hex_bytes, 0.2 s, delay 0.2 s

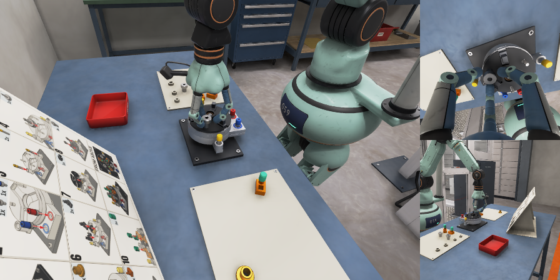R 6 347 457, 0 100 0, 52 0 85, 32, tips 0 -24 146, 21 12 147, -21 12 147. Base. Camera 453, 3 68 73, 100 -4 0

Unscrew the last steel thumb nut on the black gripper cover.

8008008008008007D2DFC80082C8017E37EA8018297EA801800800800
